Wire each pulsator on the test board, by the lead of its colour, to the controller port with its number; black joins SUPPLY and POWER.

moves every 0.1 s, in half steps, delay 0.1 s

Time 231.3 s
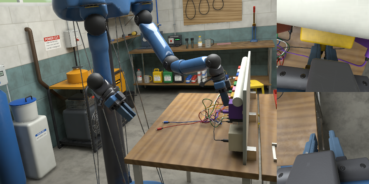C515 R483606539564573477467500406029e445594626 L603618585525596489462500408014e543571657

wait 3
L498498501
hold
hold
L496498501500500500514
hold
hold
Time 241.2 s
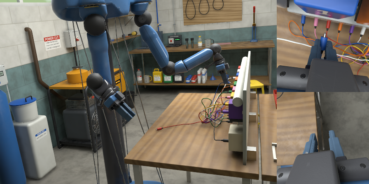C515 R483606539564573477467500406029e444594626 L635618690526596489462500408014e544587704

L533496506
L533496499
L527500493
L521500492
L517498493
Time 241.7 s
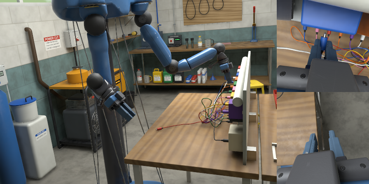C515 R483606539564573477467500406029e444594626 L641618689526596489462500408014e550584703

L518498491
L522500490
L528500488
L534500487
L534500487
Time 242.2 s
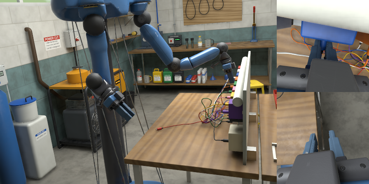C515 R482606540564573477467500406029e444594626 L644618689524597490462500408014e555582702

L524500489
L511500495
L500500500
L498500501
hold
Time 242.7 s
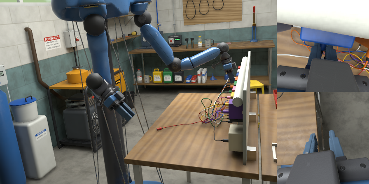C515 R483606539564573477466500406029e444594626 L645618688525596490462500408014e554582702

L499500498
hold
L499500498499500498514
hold
hold
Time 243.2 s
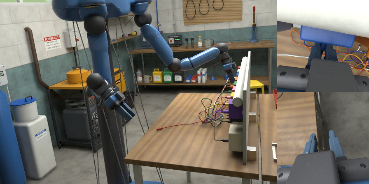C515 R483606539564573477466500406029e444594626 L645618688526596490462501407014e553582702

hold
L498496501498502501506
L490478503498504501500
L475460500500510500500
L444466486500528500500
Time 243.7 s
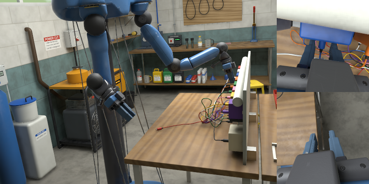C515 R483606539564573477466500406029e444594626 L644616688526596489461500408034e553583703

L415484471500544500500
L396504460501556502500
L386520454501562502500
L386530452500564500500
L388534454500564500500
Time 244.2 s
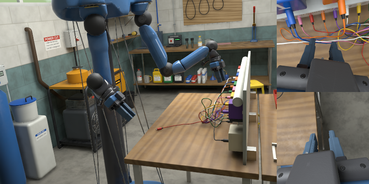C515 R483606539564573477466500406029e444594626 L621613680519596480427500432034e538589703

L388534454499564502500
L388534454499564502500
L386534454500564500500
L386534454500564500500
L387532456501564502500
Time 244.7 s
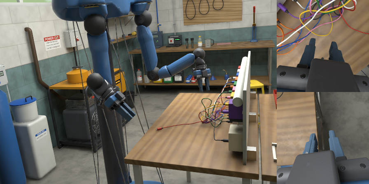C515 R483606539564573477466500406029e444594626 L591622667504596473401500486034e517594705

L387532458499564502500
L389534458498564501500
L389534458498564501500
L389532458501562502500
L387534458501562502500
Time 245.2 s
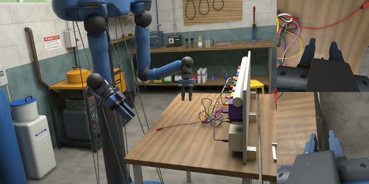C515 R483606539564573477466500406029e444594626 L560631655488596475411500546034e502594712

L390536459498564501500
L391538459498562501500
L401542463499558502500
L415544469499552502500
L442542478501534502500
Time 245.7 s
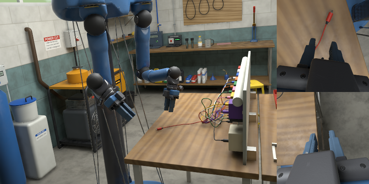C515 R483606539564573477466500406029e444594626 L530642644476596487451500587034e502593719

L468538488501516502500
L488524493
hold
hold
hold
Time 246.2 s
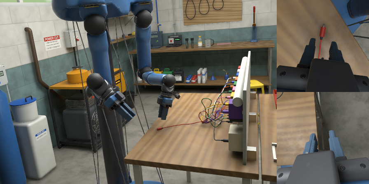C515 R483606539564573477467500406029e444594626 L522650641473596491466499594034e504593719

L495518497499500498500
L488540493
L485552492499502498500
L488554493
L488548495
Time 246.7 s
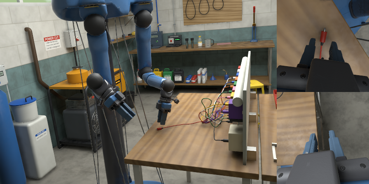C515 R483606539564573477466500406029e444594626 L519658639474596491467500595034e505593718

L493536498
L496522499
L496512499
L498506501
hold
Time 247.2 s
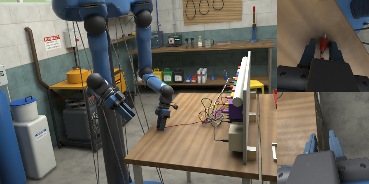C515 R483606539564573477467500406029e444594626 L518666639474596491467500595034e505593717

L500502500498500501466
hold
L501502502500500500500
L501502498
hold
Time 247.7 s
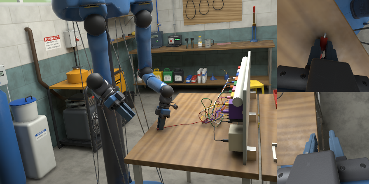C515 R483606540564573477467500406029e444594626 L517666639474596491467500594014e505593718

hold
hold
hold
hold
L502472501
L510442506
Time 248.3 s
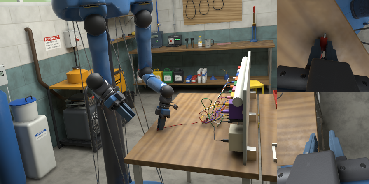C515 R483606539564573477467500406029e444594626 L518666639474596491467500595014e505593717

L532430525
L554434547
L573446563
L583460569
L586470572
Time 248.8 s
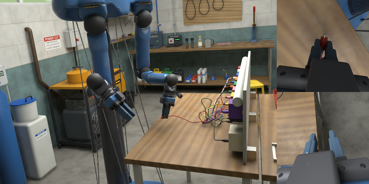C515 R483606539564573477467500406029e444594626 L529649648474596490467501594014e500593721

L586474572502498499500
L588476572503490497500
L590476573504478493500
L592476572506460490500
L592478572509444487500
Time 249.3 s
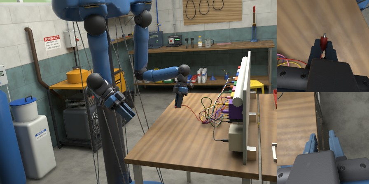C515 R483606539564573477467500406029e444594626 L552642667477597488459501591014e497593714

L590478573511438487500
L593476574513438488500
L593476576516438489500
L593476576520438488500
L589476575527438486500
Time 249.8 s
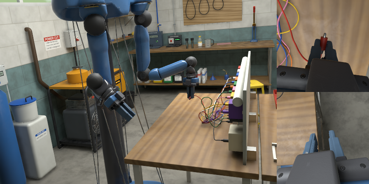C515 R483606539564573477467500406029e444594626 L577636687493599490417500556014e504594708

L584478573530442488500
L570482558509450495500
L555484541480460501500
L542486526455468504500
L538486517443474503500
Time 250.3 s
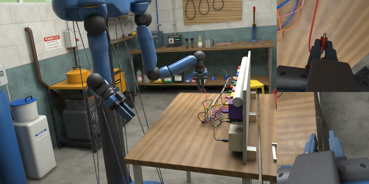C515 R483606539564573477467500406029e444594626 L597630704501600497401501510014e520593707

L538486517442476499500
L539484523454474498500
L544486532489470499500
L549488545524466504500
L563484556529456507500
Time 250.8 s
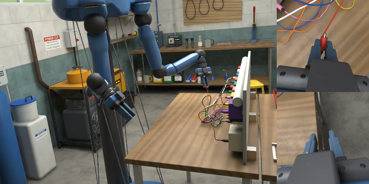C515 R483606540564573477467500406029e444594626 L608627711507591459401500484014e529592713

L577480564518446505500
L586478572509442502500
L589476577502440499500
L591476575499438498500
L594476570502438499500
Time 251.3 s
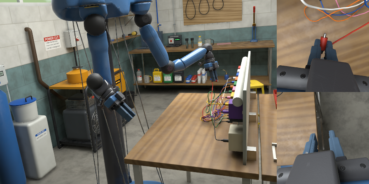C515 R483606539564573477467500406029e444594626 L629622728517596478421500438014e545586718

L594480557502440499500
L593486543502446499500
L578496518501466498500
L555502497501486498500
L527504493
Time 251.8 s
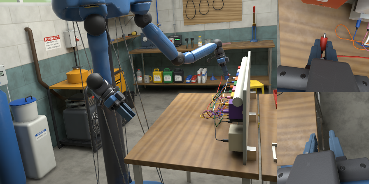C515 R483606539564573477467500406029e444594626 L653618742525596489460500408014e563574725

hold
L498498499500500500500
hold
hold
hold
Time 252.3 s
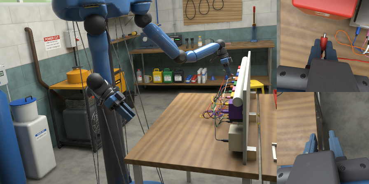C515 R483606539564573477467500406029e444594626 L656618741526596490462501407014e566572724

L518500505
L532498510
L533496506
L526498497500500500500
L521498492
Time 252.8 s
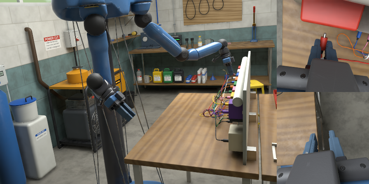C515 R483606539564573477467500406029e444594626 L662618742525596490462500408014e570568725

L518498491
L518498491
L522498490
L526498489
L530498490
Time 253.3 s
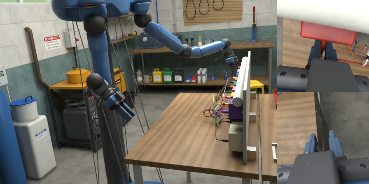C515 R483606539564573477467500406029e444594626 L666618740524597490462500407014e575563725

L525500491
hold
L510500499
L499500502
L499500502
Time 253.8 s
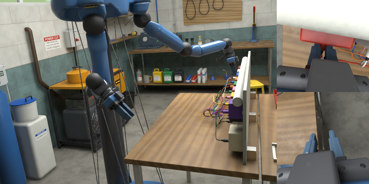C515 R482606540564573477467500406029e444594626 L667618740524597490462500408014e576562725

hold
L499500498
hold
hold
L500500500498502501500
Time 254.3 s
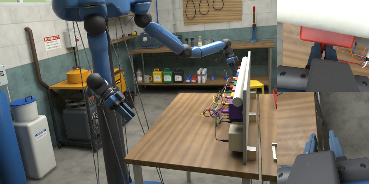C515 R483606539564573477466500406029e444594626 L667618740525596490462501407014e575564725

hold
L500500500500500500514
hold
hold
hold
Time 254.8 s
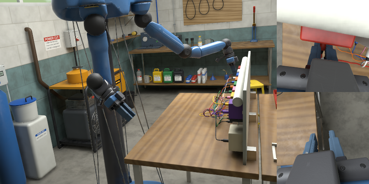C515 R483606539564573477466500406029e444594626 L667618740525596490462500408019e575563725

hold
hold
L492486502
L483464507
L463454516498500499500
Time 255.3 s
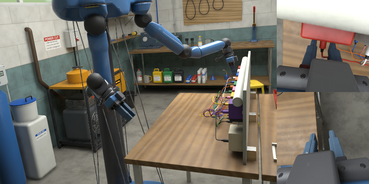C515 R483606539564573477467500406029e444594626 L666616740525596490462500408028e574564725

L433458528497500497500
L415470538494500487532
L407484540486500473500
L407492538484500463500
L409494537483500459500
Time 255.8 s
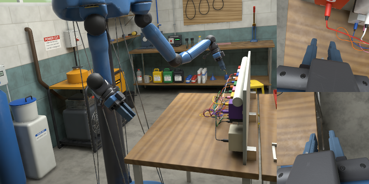C515 R483606539564573477467500406029e444594626 L646607749539590483462499408029e557578727

L422496532484500465500
L442498524489500476500
L466500513494502487500
L489502505
hold
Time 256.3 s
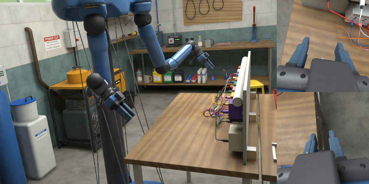C515 R483606539564573477466500406029e444594626 L630606755559577475461500408060e535588726

L500500500500500500500
hold
hold
hold
L500500500
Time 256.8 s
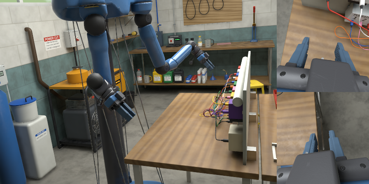C515 R483606539564573477467500406029e444594626 L630606755559577475461500408060e534589726

L501502502
hold
hold
hold
hold
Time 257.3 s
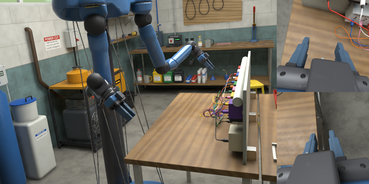C515 R483606539564573477467500406029e444594626 L630607755559577475461500408060e534589726

hold
hold
hold
hold
hold
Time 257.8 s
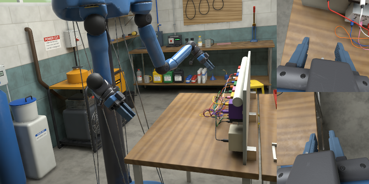C515 R483606539564573477467500406029e444594626 L630606755559577475461500408060e534589726

done
